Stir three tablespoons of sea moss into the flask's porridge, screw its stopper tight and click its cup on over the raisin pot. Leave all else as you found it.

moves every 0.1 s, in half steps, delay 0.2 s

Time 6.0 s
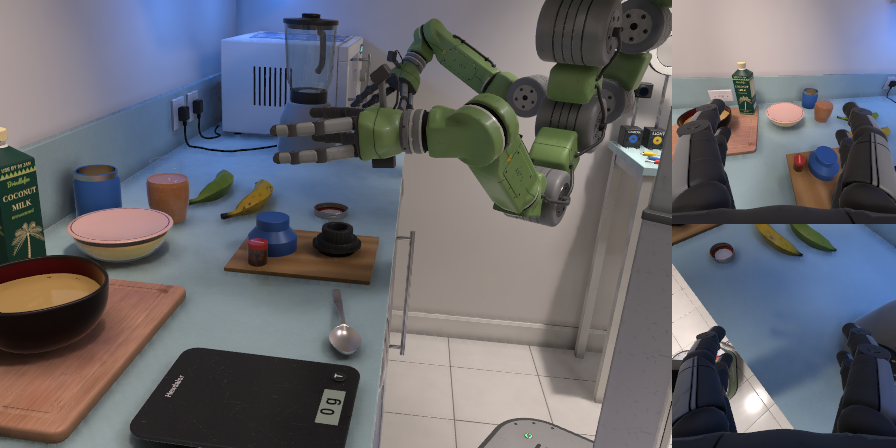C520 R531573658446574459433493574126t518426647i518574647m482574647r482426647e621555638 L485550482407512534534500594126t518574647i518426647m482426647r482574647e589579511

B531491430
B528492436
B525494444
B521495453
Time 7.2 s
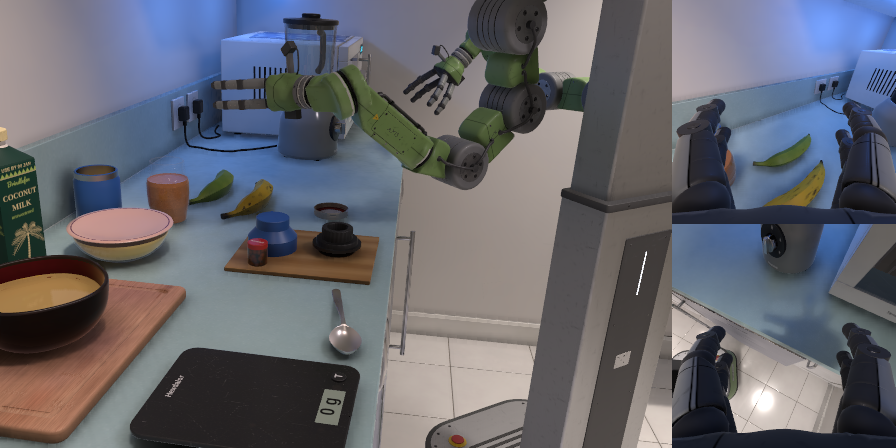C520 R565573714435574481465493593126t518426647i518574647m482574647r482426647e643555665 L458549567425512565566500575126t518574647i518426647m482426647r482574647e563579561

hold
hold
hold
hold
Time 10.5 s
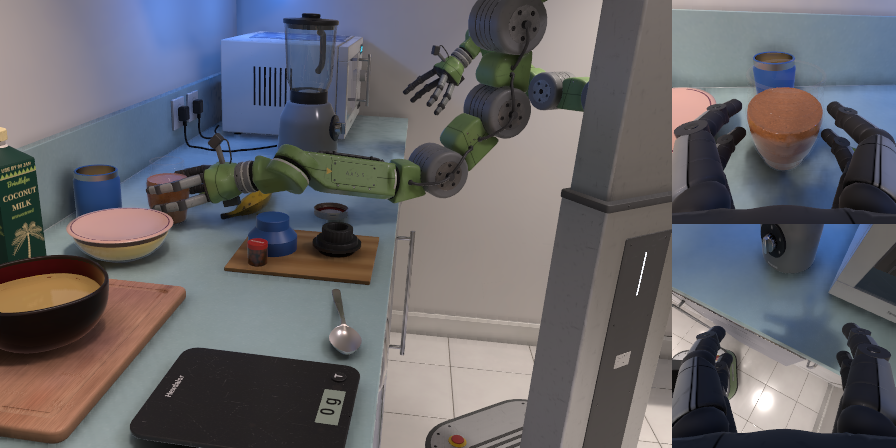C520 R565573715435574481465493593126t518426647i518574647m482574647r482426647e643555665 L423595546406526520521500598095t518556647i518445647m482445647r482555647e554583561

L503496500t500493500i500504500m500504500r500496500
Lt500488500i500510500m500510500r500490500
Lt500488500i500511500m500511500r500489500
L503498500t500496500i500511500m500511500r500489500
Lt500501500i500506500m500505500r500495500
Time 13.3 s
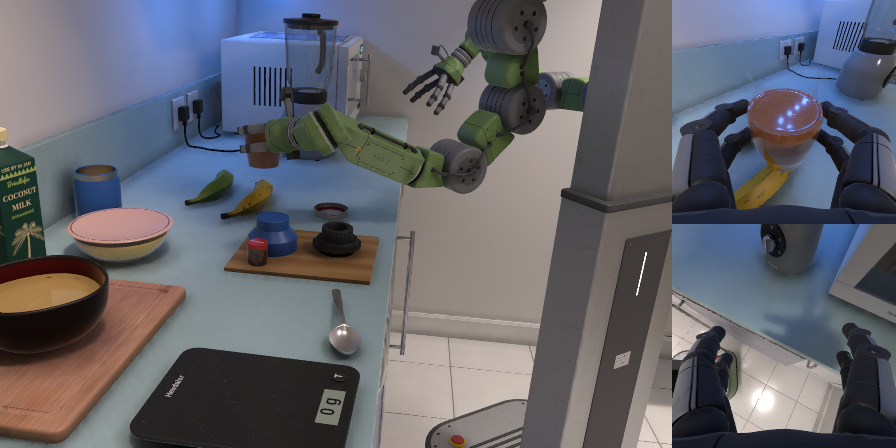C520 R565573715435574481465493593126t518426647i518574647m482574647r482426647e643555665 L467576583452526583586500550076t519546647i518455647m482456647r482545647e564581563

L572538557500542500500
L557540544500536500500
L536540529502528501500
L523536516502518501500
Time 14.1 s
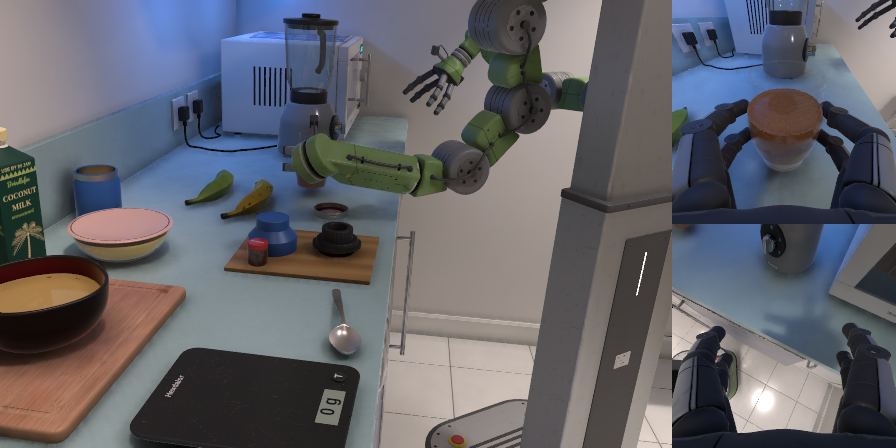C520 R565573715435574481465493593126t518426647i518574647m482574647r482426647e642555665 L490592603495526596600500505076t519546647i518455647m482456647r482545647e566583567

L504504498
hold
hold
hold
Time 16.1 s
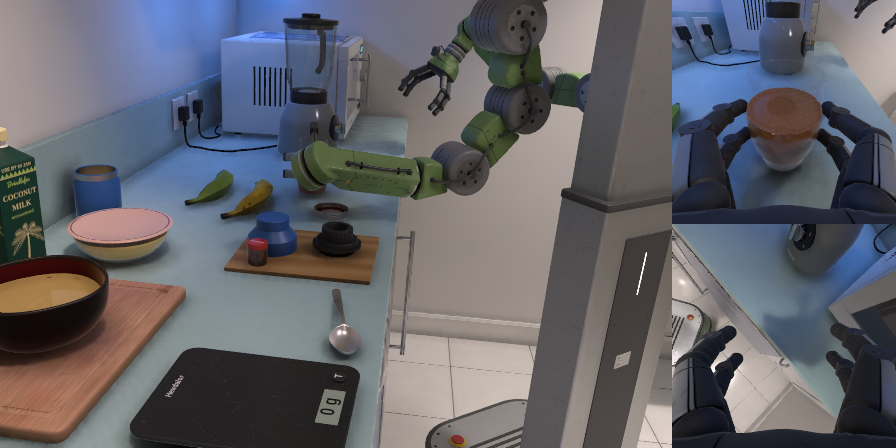C520 R563572717443580483432465565103t518440647i518558647m482558647r482442647e638553668 L490595603495526596600500505081t519549647i518452647m482453647r482547647e566583567

R503492492545432496500t500507500i500489497m500489497r500511497 L503492468t500512500i500488500m500486500r500513500
R503494490542430493500t500508500i500489492m500489492r500511492 L505486456500498500500i500490499m500489499
R502494487540428492500t500508500i500487486m500487486r500513486 L505482449500496500500t500505500
R505494486539428494500t500509497i500488487m500488487r500512487 L506478447500492500500
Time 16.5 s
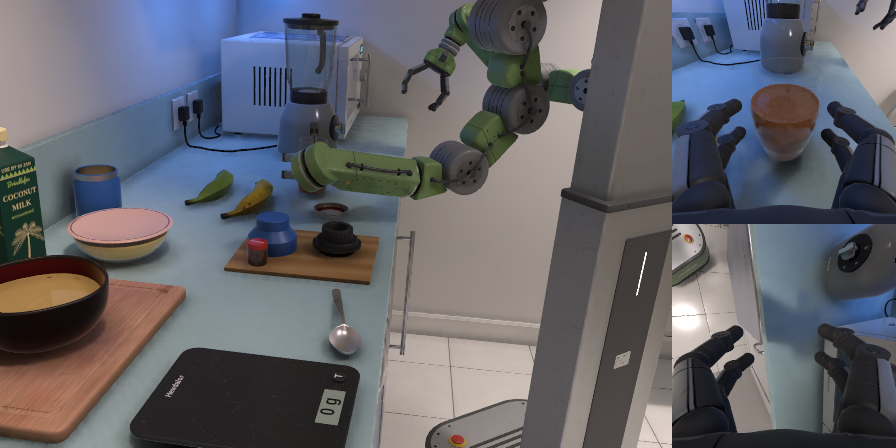C520 R563571716456589486411455499076t518449647i518542643m482542643r482458643e632550669 L490594597495526596600500506103t519560647i518441647m482441647r482559647e565582565

R507494483536428494500t500509493i500489492m500489492r500511492 L504474451500488500500
R509494481532426493500t500509490i500490497m500490497r500510497e488476486 L487466456498482499500e504498495
R508494479529426491500t500512487i500494499m500494499r500506499e491468481 L468462462497476498500e494506491
R509496477527428490500t500511491i500495500m500495500r500505500e494472478 L445462460496468499500e488504489
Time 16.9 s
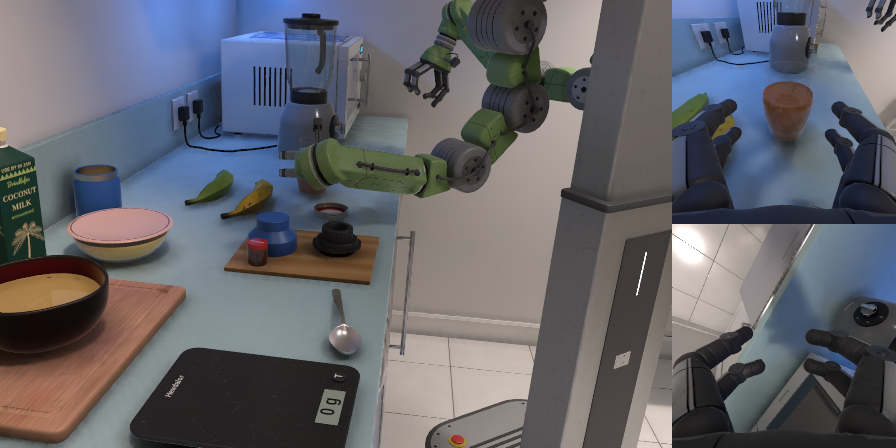C520 R564570713467594490426467441049t518462640i518527631m482527631r482473631e629547667 L489588586485526595599500515106t519561647i518439646m482439646r482561647e566581563

R510496475524430490500t500508495i500496500m500496500r500504500e496474478 L423464456494460498500e492504494
R513494472521432491500t500506499 L412468454494458498500e479496488
R513496468520430490500t500505500 L411474455496458499500
R517494463518428489500 L407476457497456500500
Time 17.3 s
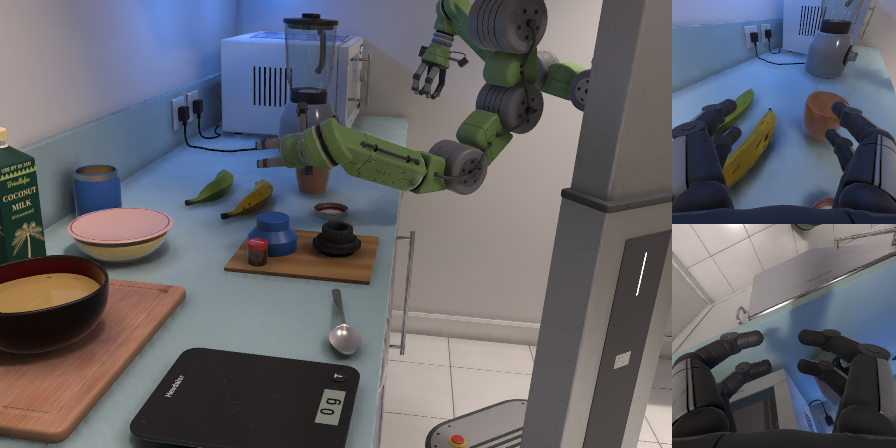C520 R565569708477597493461484409033t518473631i518522631m482522631r482478631e628543664 L475582578464530588592499538106t519561647i518439646m482439646r482561647e563581561

R521494458515430489500t500504499i500497499m500497499r500503499 L406480459497456500500
R521494458511442491500t500502500i500499500m500499500r500501500 L406484459497456500500
R520496462507454493500t500501499i500498499m500498499r500502499 L408486460499456502500
R516498472505470494500t500501500i500501500m500501500r500499500e513470475 L407490462499456502500e489502502
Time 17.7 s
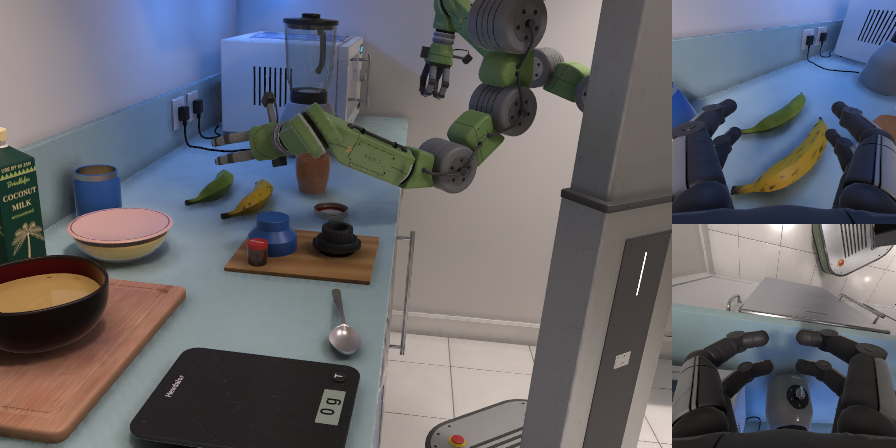C520 R569569700487599496513498401025t518478631i518519630m482520630r482481630e629540657 L454578568439532573576499564106t519561647i518439646m482439646r482561647e557580558

R511498481501482496500 L404492462499454504500
L403494464499454504500
R502500497500498500500 L404500465500454503500
L404504465501454506500
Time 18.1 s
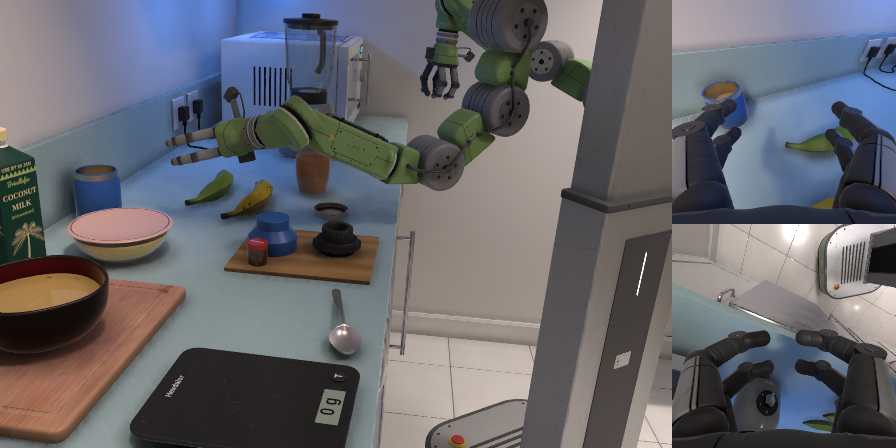C520 R572568695491600497533500406025t518480631i518520630m482520630r482480630e632536651 L429576557417531546549500587106t519561647i518439646m482439646r482561647e549578558

R504498498 L409508466503454507500
L430510474503460507500
L453510483501470506500
L473510490499480504500
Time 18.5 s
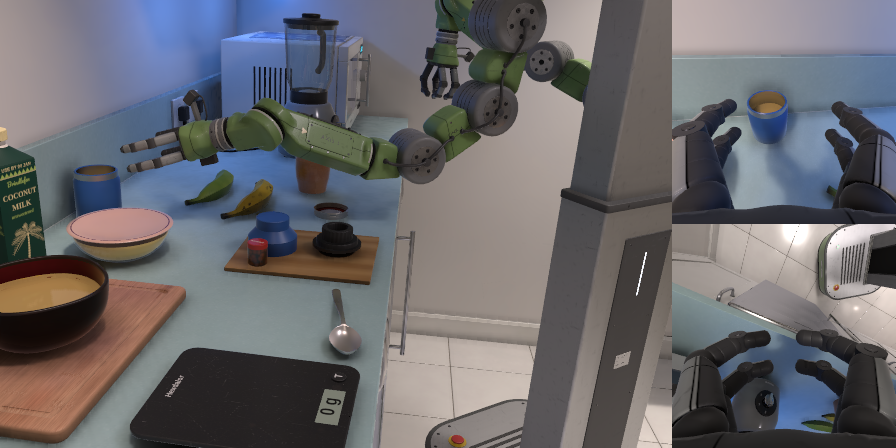C520 R572568695491600497533500406025t518480631i518520630m482520630r482480630e632536651 L410577550406528521522500598106t519561647i518439646m482439646r482561647e542576559

L488508496500488503500
L496504499
hold
hold
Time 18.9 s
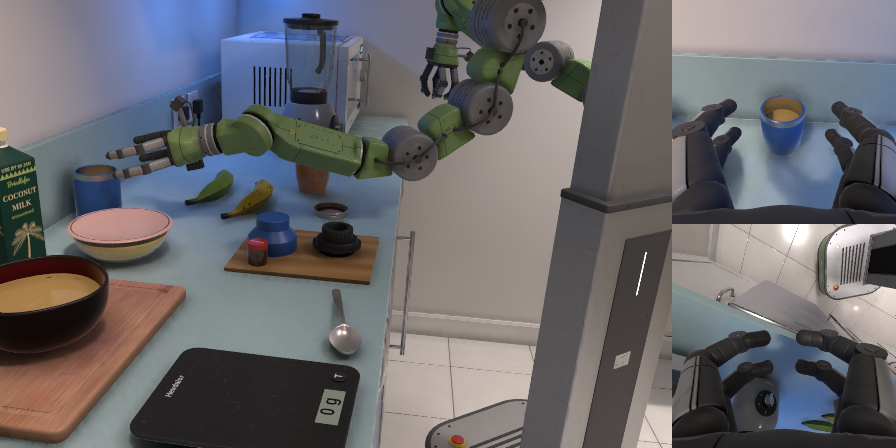C520 R572568695491600497533500406025t518480631i518520630m482520630r482480630e632536651 L404579547404526509509499600106t519561647i518439646m482439646r482561647e539575561

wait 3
R506498499
L503496500500498500500
hold
R504498498
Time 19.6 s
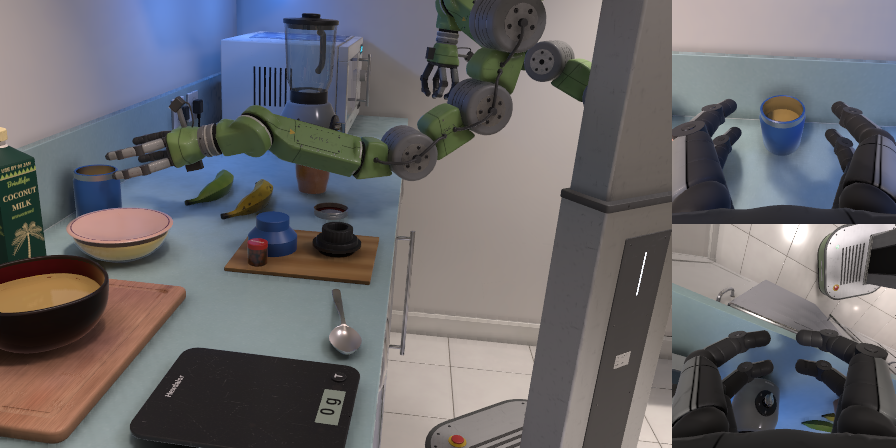C520 R572568695491600497533500406025t518480631i518520630m482520630r482480630e632536651 L404579548404526509509500600106t519561647i518439646m482439646r482561647e539575561

L504498498
L501500498t500496500i500503500m500503500r500499500
L490514500i500504501m500504501r500498500
L474530501t500491501i500513502m500513502r500489502
L460546501t500499500i500501500m500501500r500498500
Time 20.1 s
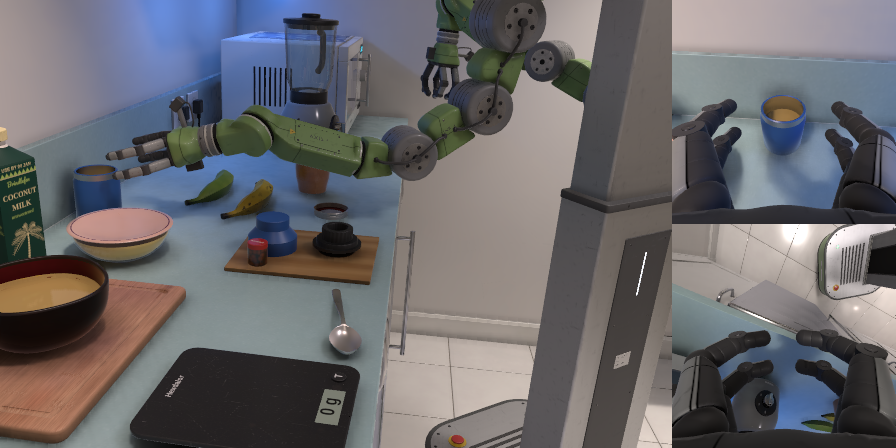C520 R572568694491600497533500406025t518480631i518520630m482520630r482480630e633536651 L404580548404526508508500600103t519559647i518440646m482440646r482560647e538575561

L453552500t500497500i500507500m500507500r500494500
L454552502498502499500t500503499i500495499m500495499r500503498
L459546502i500496499r500503499
L472532502499500502500
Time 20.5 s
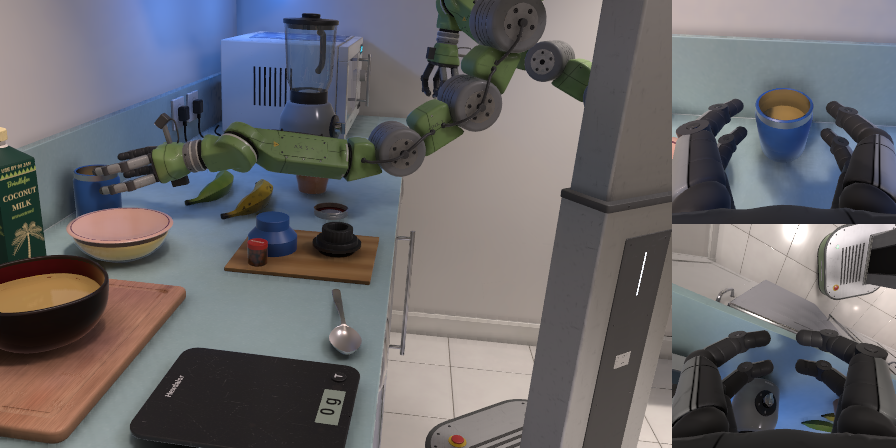C520 R572568694491600497533500406025t518480631i518520630m482520630r482480630e633536651 L394591548404526508509500600091t519554647i518447647m482448647r482554648e529571560

L486518502
L494508501
L497502500
hold
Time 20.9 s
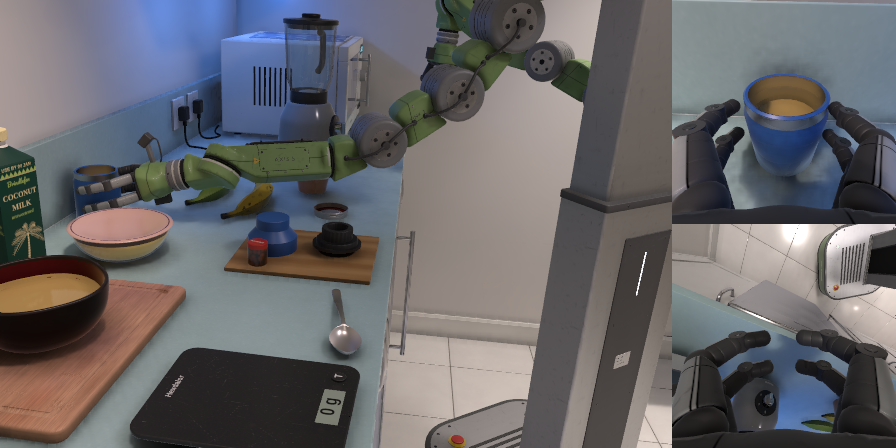C520 R572568694491600497533500406025t518480631i518520630m482520630r482480630e633536651 L388597548404525509509500600098t519557646i518443646m482443647r482557647e523568559

hold
L503498500
hold
hold
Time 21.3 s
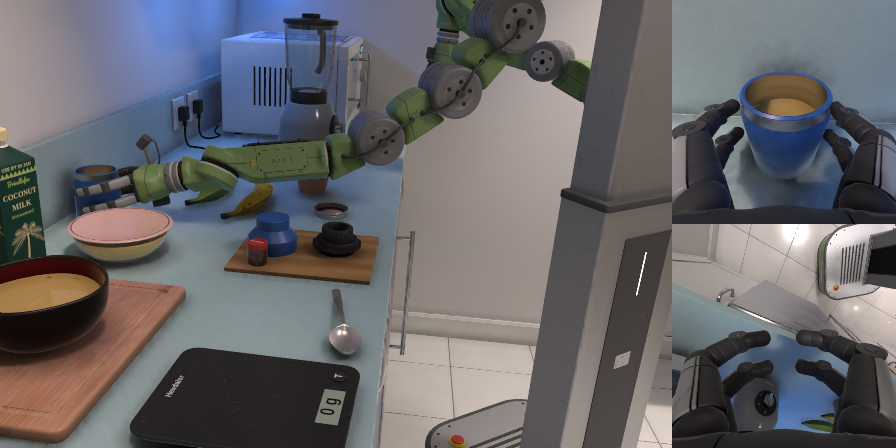C520 R572568694491600497533500406025t518480631i518520630m482520630r482480630e633536651 L387598548404526509509501600099t519557646i518443646m482442647r482557647e522567559

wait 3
L504494498
hold
L504496501
hold
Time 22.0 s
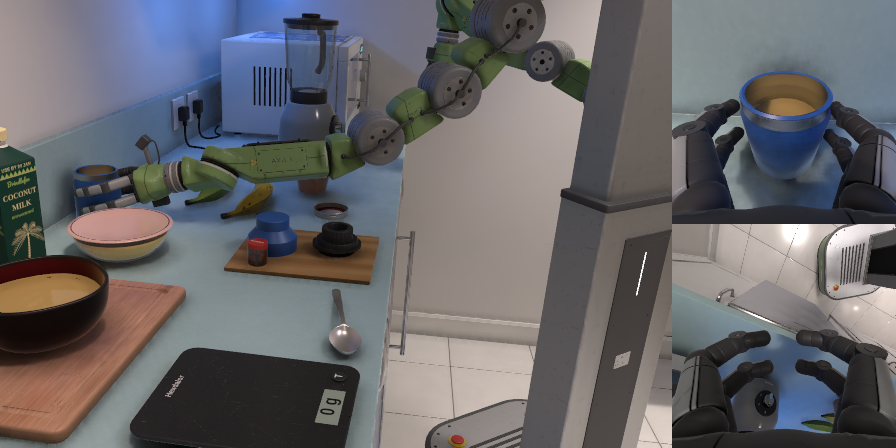C520 R572568694491600497533500406025t518480631i518520630m482520630r482480630e633536651 L387598548404526509509500600099t519557646i518443646m482442647r482557647e522567559

hold
Lt500492500i500506500m500505500r500495500
Lt500486500i500512500m500511500r500489500
Li500513500m500512500r500488500
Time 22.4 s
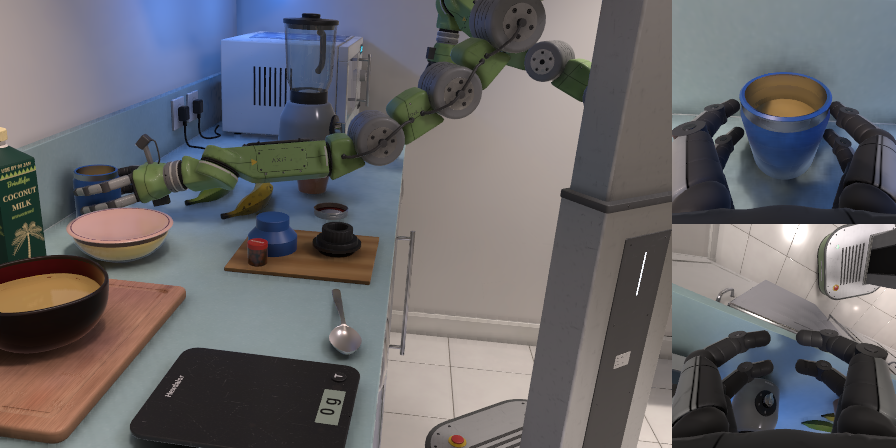C520 R572568694491600497533500406025t518480631i518520630m482520630r482480630e633536651 L387598549404526509509500600095t519555646i518444646m482443647r482556647e522567559

Lt500497500i500513500m500512500r500488500
Lt500502500i500507500m500507500r500493500
Lt500489500i500524498m500524498r500476498
Lt500476498i500539493m500539493r500460493
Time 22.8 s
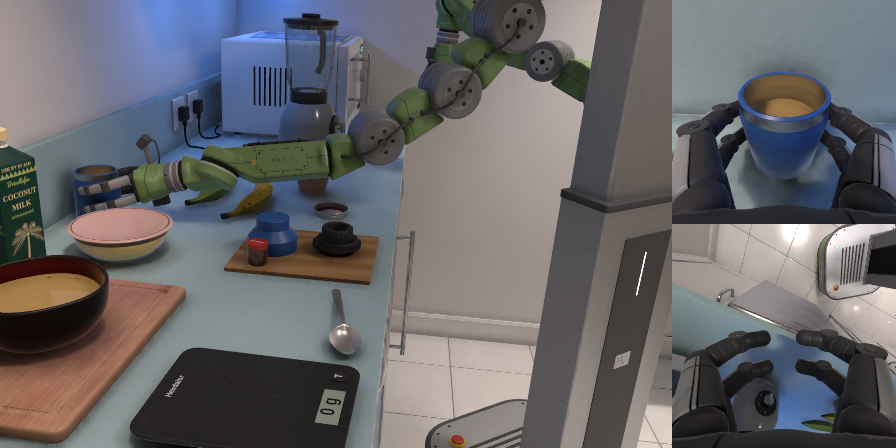C520 R572568694491600497533500406025t518480631i518520630m482520630r482480630e633536651 L387598548404526509509500600080t519549646i518452646m482451647r482549647e522567559

Lt500472496i500543490m500543490r500454490
hold
Lm500543490
Li500543489
hold
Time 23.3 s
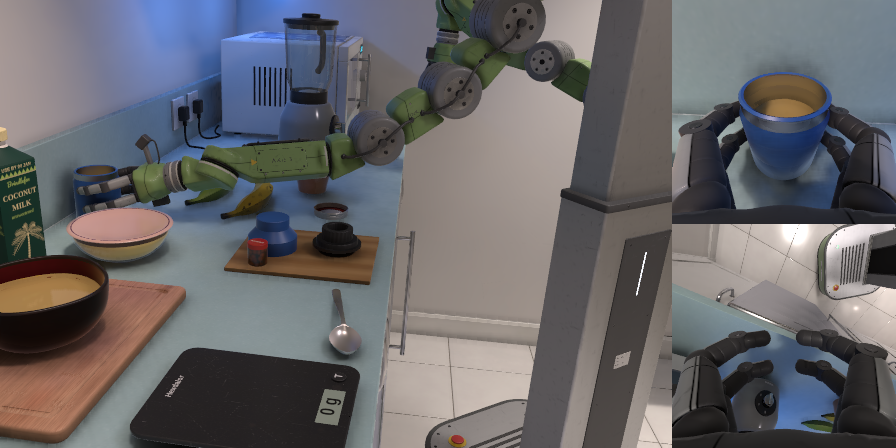C520 R572568694491600497533500406025t518480631i518520630m482520630r482480630e633536651 L387598548404526509509500600076t519546646i518454647m482453647r482548647e522567559

hold
L506484499
L506470499
L503456500
L506450502
L525460520500508500500
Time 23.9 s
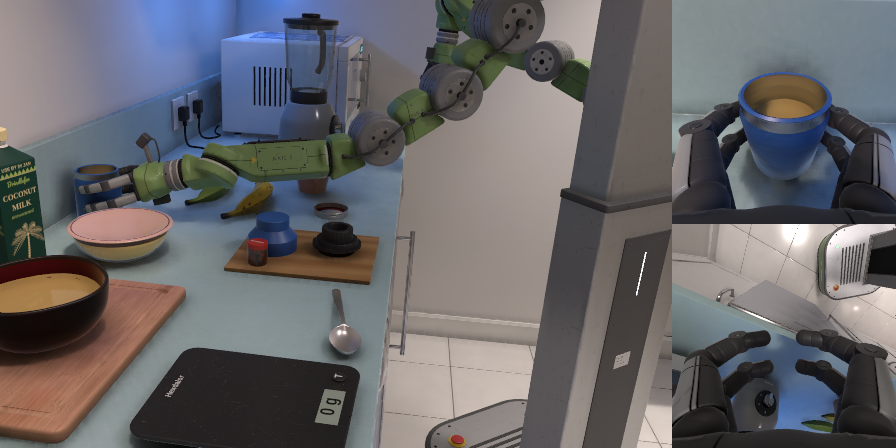C520 R572568694492600497533500406025t518480631i518520630m482520630r482480630e633536651 L387595549404526509509500600076t519546646i518454646m482453647r482548647e523567559

L544472544502518501500
L561478566502532501500
L572474582499544502500
L578472586499552502500
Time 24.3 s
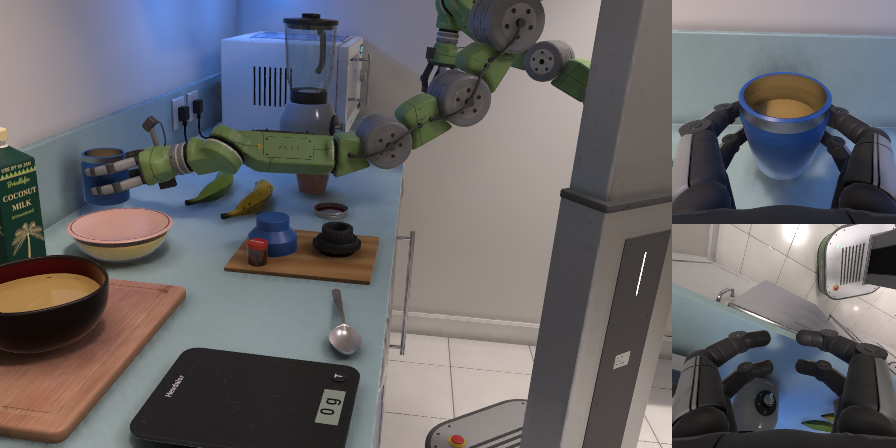C520 R572568694491600497533500406025t518480631i518520630m482520630r482480630e633536651 L393589556405526518518500598076t519546646i518454646m482453647r482548647e530572561

L578474586502558501500
L575474587502562501500
L575474587502566501500
L575474587502566501500
